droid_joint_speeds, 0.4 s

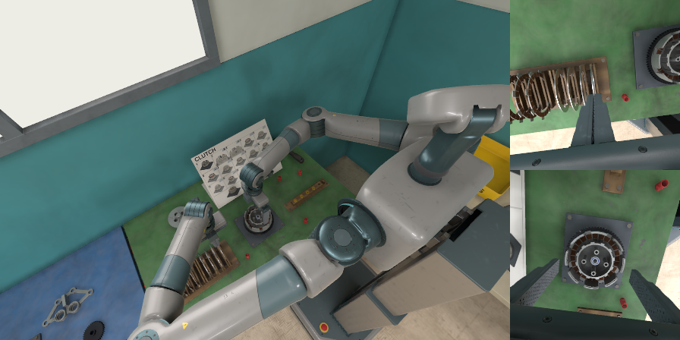R joints 78 -16 -95 86 78 -87 14, 427 246 140, 0 0 -100, -100 2 0, 122. L joints 99 87 -112 130 -99 79 43, 390 465 183, 1 0 -100, -1 -100 0, 1. Torso joints 816. Base. Camera -1 473 1065, 53 -30 -80, -57 -82 -8

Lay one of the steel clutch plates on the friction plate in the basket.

[0.20, 0.00, 0.24, 0.07, 0.18, -0.19, 0.07, 0.05, 0.09, 0.10, 0.24, -0.19, 0.66, -0.06, -0.33, 1.00, 0.000, 0.000, 0.000, 0.000]
